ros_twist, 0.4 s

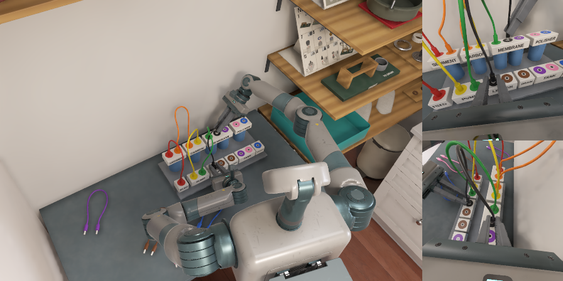R 765 -61 158, -16 59 -79, 96 27 1, 13. L 620 3 74, 88 9 -47, 11 -99 0, 21. Base. Camera -345 375 1559, 59 -21 -78, -30 -95 3

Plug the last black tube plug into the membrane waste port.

right_twist: {linear: {x: 0.000, y: 0.000, z: 0.000}, angular: {x: 0.00, y: 0.00, z: 0.00}}
right_gripper: {position: 0.000}
left_twist: {linear: {x: 0.020, y: -0.001, z: 0.015}, angular: {x: 0.00, y: 0.00, z: 0.00}}
left_gripper: {position: 0.021}
cmd_vel: {linear: {x: 0.000, y: 0.000}, angular: {z: 0.000}}
